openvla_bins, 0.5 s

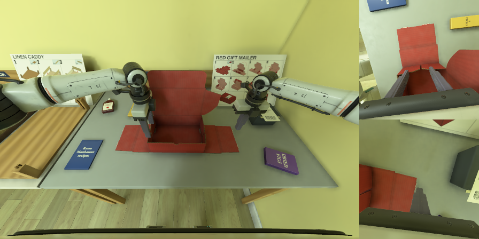R 301 39 616, 0 67 74, 100 -3 4, 0. L -138 39 555, -1 68 74, 1 -74 68, 70. Base. Head 0 48. Camera 526, 0 -67 -74

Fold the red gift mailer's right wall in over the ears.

130 138 138 128 129 129 1 128 128 128 128 128 128 139 128 128 128 128 128
